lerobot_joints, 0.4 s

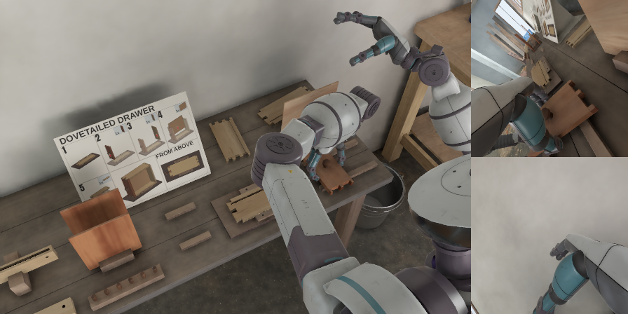R joints 50 38 2 116 81 -35 53, 742 -237 470, 29 96 2, 91 -28 32, 119, tips 21 -14 152, 30 130 154, 6 130 155. L joints 107 -8 -104 65 88 -115 159, 645 -169 34, -25 1 -97, -1 -100 -1, 84, tips 22 -7 153, 29 -111 154, 5 -111 154. Torso joints 451. Base. Camera -43 493 1266, 56 -26 -79, -46 -89 -3
{"right_j1.pos": 49.8, "right_j2.pos": 37.8, "right_j3.pos": 1.6, "right_j4.pos": 115.6, "right_j5.pos": 80.5, "right_j6.pos": -35.4, "right_j7.pos": 53.1, "right_grip.pos": 100, "right_thumb_x.pos": 21.4, "right_thumb_y.pos": -13.6, "right_thumb_z.pos": 151.9, "right_index_x.pos": 29.9, "right_index_y.pos": 129.6, "right_index_z.pos": 153.6, "right_middle_x.pos": 5.8, "right_middle_y.pos": 130.3, "right_middle_z.pos": 154.5, "left_j1.pos": 106.8, "left_j2.pos": -7.8, "left_j3.pos": -103.8, "left_j4.pos": 65.1, "left_j5.pos": 88.3, "left_j6.pos": -114.9, "left_j7.pos": 158.9, "left_grip.pos": 70, "left_thumb_x.pos": 21.5, "left_thumb_y.pos": -6.9, "left_thumb_z.pos": 153.4, "left_index_x.pos": 29.5, "left_index_y.pos": -110.9, "left_index_z.pos": 154.5, "left_middle_x.pos": 5.4, "left_middle_y.pos": -111.4, "left_middle_z.pos": 154.4, "t1.pos": 451.2, "forward.pos": 0.0, "left.pos": 0.0, "turn_left.pos": 0.0}

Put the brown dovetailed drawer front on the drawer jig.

{"right_j1.pos": 49.8, "right_j2.pos": 37.8, "right_j3.pos": 1.6, "right_j4.pos": 115.6, "right_j5.pos": 80.5, "right_j6.pos": -35.4, "right_j7.pos": 53.1, "right_grip.pos": 100, "right_thumb_x.pos": 21.2, "right_thumb_y.pos": -13.5, "right_thumb_z.pos": 151.9, "right_index_x.pos": 30.0, "right_index_y.pos": 129.5, "right_index_z.pos": 153.6, "right_middle_x.pos": 5.7, "right_middle_y.pos": 130.2, "right_middle_z.pos": 154.5, "left_j1.pos": 110.0, "left_j2.pos": -7.6, "left_j3.pos": -104.7, "left_j4.pos": 66.8, "left_j5.pos": 91.8, "left_j6.pos": -115.0, "left_j7.pos": 159.7, "left_grip.pos": 58, "left_thumb_x.pos": 23.4, "left_thumb_y.pos": -40.1, "left_thumb_z.pos": 150.2, "left_index_x.pos": 29.0, "left_index_y.pos": -89.3, "left_index_z.pos": 153.6, "left_middle_x.pos": 5.7, "left_middle_y.pos": -99.9, "left_middle_z.pos": 153.4, "t1.pos": 451.3, "forward.pos": 0.0, "left.pos": 0.0, "turn_left.pos": 0.0}
